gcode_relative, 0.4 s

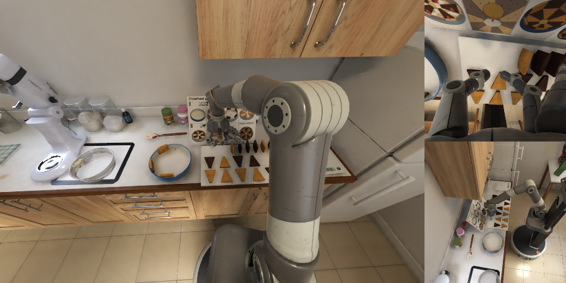R 555 236 105, 1 -5 -100, 29 -95 5, 20, tips 0 -23 176, 30 125 157, 0 21 178, -30 125 157. Base. Head 11 47. Camera 18 172 695, 67 13 -73, 18 -98 0

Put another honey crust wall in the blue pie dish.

G91 G1 X32.4 Y-65.2 Z-1.2 A0.4 B0.2 C-2.5 S20.4
